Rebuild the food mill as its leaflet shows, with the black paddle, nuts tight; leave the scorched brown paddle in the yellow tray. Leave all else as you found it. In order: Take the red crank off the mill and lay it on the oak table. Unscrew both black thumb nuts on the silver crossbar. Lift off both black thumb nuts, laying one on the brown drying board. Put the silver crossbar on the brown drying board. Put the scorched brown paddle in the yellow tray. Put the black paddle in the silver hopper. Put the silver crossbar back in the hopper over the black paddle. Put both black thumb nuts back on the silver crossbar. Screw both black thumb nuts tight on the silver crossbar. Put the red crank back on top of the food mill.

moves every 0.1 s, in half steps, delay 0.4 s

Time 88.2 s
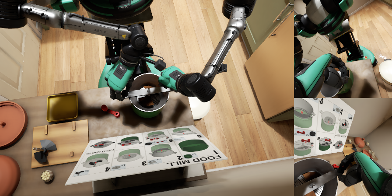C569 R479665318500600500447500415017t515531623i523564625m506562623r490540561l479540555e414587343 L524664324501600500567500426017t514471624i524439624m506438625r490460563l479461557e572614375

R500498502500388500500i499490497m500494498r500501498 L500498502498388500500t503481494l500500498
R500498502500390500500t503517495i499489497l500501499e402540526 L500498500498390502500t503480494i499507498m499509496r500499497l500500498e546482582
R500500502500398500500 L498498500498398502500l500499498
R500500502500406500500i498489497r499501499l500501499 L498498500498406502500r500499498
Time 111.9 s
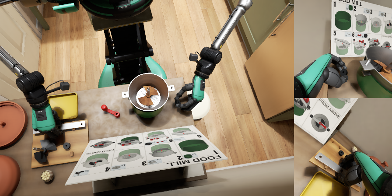C569 R412693292499600497516497401019t516529624i524563625m506563625r490543556l478542551e350627378 L534691317433571479472501596016t514468624i524438625m505436624r490457556l478458551e598628418

R500462502t500498500i500502500m500502500
R503436503501500496500t500495500i500506500m500507500r500499501l500499501
R509416504502500492500t500491500i500510500m500511500r500500503l500500503 Lt501483495i499504499
R517396506503498488500m500509500r500499504l500499504
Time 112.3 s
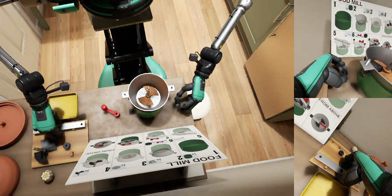C569 R412692292499600497516498401023t515527624i524565625m506565625r490543556l478542551e350627378 L534691317433572480472501596016t514468624i524438625m505436624r490457556l478458551e598628418

R525386509504498482500r500497505l501498506
R542388513505498478500r500498506
R561402519506496475500l500499502
R584434528508496473500r500501503l500500502
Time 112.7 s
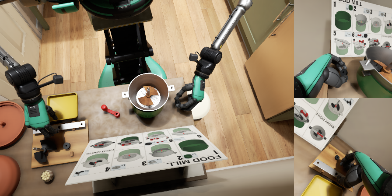C569 R414675293504600498516497401040t515520624i524574625m506575625r490543559l478542554e349626380 L534691317433571479472501596016t514468624i524437625m505436624r490457556l478458551e598628418

R601466534508496473500r500500502
R613490537506496473500
R615498537506496473500
R615500537506496471500e525476462
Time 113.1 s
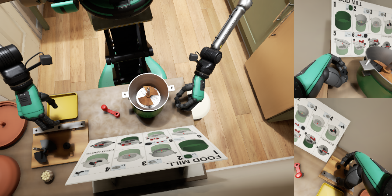C569 R430655298523597503517499402043t515518624i524576625m506576625r490541565l478540558e350623378 L534691317433571479472501596016t514468624i524437625m505436624r490457556l478458551e598628418

R615502537506498471500
R615500537506498473500
R614502539506496473500 Lt502483494i499505499
R615502537506496473500e545480444
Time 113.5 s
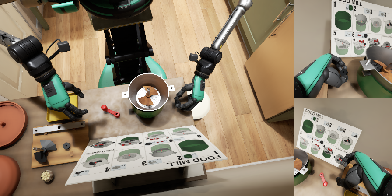C569 R452654305539592508520500402043t515518624i524576625m506576625r490540566l478540559e354619370 L534691317433572479472501596016t514468624i524437625m505436624r490457556l478458551e598628418

R611506536506496473500e549484443
R596520531506498473500e546498447
R576534525504498474500
R546540516502498482500
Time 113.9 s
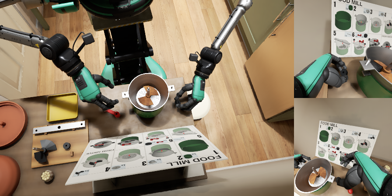C569 R476654314556582513522500402043t515518624i524576625m506576625r490540566l478540559e362614359 L534691317433572479472501596016t515468624i524437625m505436624r490457556l478458551e598628418

R521534507502500490500
R504520501501500494500
hold
hold
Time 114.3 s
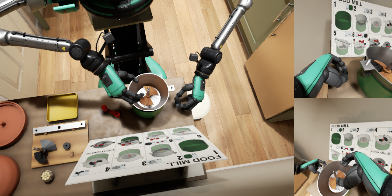C569 R493660320568571517524500403043t515518624i524576625m506576625r490540566l478540559e370616350 L534691317433572479472501596016t515468624i524437625m505436624r490457556l478458551e598628418

R500500500
R502502500t500502500i500498500m500497500
R508508502498500502500t500508500i500492500m500495500
R514514503t500506500i500496500m500495500
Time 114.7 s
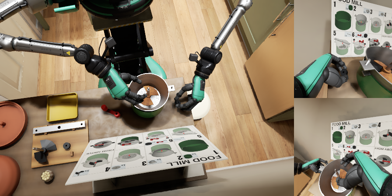C569 R494662320570569517524500403043t515518624i524576625m506576625r490540566l478540559e370618349 L534691317433571479472501596016t515468624i524437625m505436624r490457556l478458551e598628418

R520518504498502500500i500496500m500495500
R522520505t500503500i500496500m500495500 Lt500484494i498506498m501512495
R520518504m500496500
R518516504t499503500m500497500
Rt500501500i499500500
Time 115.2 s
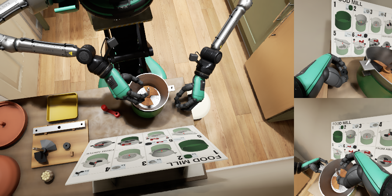C569 R496664320570570517524499403032t516523624i524570625m506571625r490540566l478540559e373619347 L534691317433572479472501596016t515468624i524437625m505436624r490457556l478458551e598628418

R503502503t500507499i499497500m500496499r500500499l501500499
Rt500499500i499500500m500499500r500500501l501499501
Rt500506499i500497500m500497499r500500499l501500500
Rt500499501m500498500r500500501l500500501
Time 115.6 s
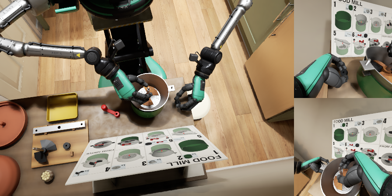C569 R500668321570570516523499403026t515526624i524566625m506567625r490540566l478540559e376622344 L534691317433572479472501596017t515469624i523437625m507436624r490457556l478458551e598628418

Rt500502500i501496500m500496500
Rt500502501i500496500m500496501
Rt500504500i500496500m500496500
Ri500496500m500495500
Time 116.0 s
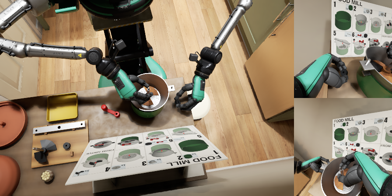C569 R500668321570570516523499403020t515529624i523565625m506564625r490540566l479539559e376622344 L534691317433571479472501596017t515469624i523437625m507436624r490457556l478458551e598628418

Rt500504500i500496500m500495500
Rt500504500i500496500m500495500
Rt500504500i500495500m500495500
R500500500t500499500i500495500m500499500
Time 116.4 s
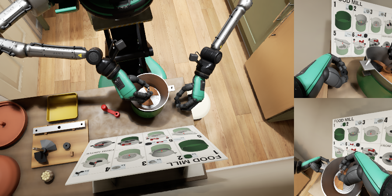C569 R500668321570570516523499403013t515532624i524560625m506559625r490540566l479539560e376622344 L534691317433571479472501596017t515469624i523437625m507436624r490457556l478458551e598628418

Ri500495500
R500498500t500505498i499499499m500497498r500500499
R500482500t500511497i499499499m499495498r500500497l500500497e500482502
R500460500t500508498i499501499m500497499
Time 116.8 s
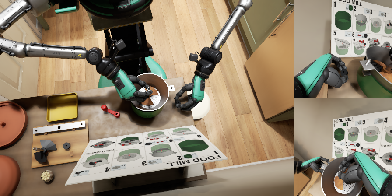C569 R500668321570570516523499403006t515534625i524556626m507555626r490540566l479539560e376622344 L534691317433571479472501596017t515469624i523437625m507436624r490457556l478458551e598628418

R500440502i500499499r500500497
R500432502i500497499m500496498r500500497l501501498
R500428500r500500497l501501498
R500430500i499497499l500501498e498462510 Le500502500
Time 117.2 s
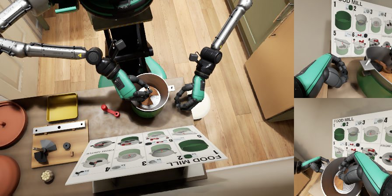C569 R500666321570570516523499403004t515535624i524555625m506554625r490540564l479539558e376619345 L534691317433571479472501596017t515469624i523437625m507436624r490457556l478458551e598627418

R500440500t500506499r500501498l500500498e498466510
R500454502e498476508
R500474502r500501498l500500498
R500490500t501507498
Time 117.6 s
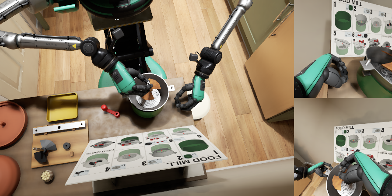C569 R500652321570570516523499403004t515536624i524555625m507554626r490540561l479540555e375612347 L534691317433571479472501596017t515469624i523437625m507436624r490457556l478458551e598628418

Rr499501499l500501499
Rr499501499
R498500500t500507498
R482500498500496500500
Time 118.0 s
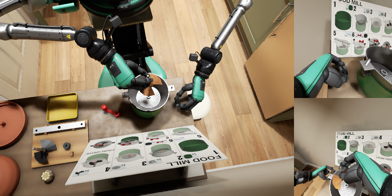C569 R500644321570570516523499403004t515535625i523555625m506554625r490541559l478540553e375609348 L534691317433571479472501596017t515469624i523437625m507436624r490457556l478458551e598628418

R460498495502490502500 Lt501482495i500505499m499511496
R431498489505484507500
R407498486506480510500
R387498482508474510500
